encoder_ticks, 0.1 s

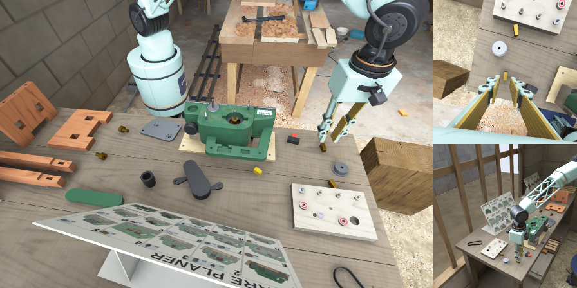R joints 34 48 75 0 57 -130, 807 -515 70, 0 0 -100, -99 -12 0, 30. Torso joints 18. Camera 535 -1018 582, -13 62 -77, 99 16 -4
2430,2596,2897,2050,2701,565,30,18

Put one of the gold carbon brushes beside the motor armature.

2432,2599,2901,2054,2690,556,30,18
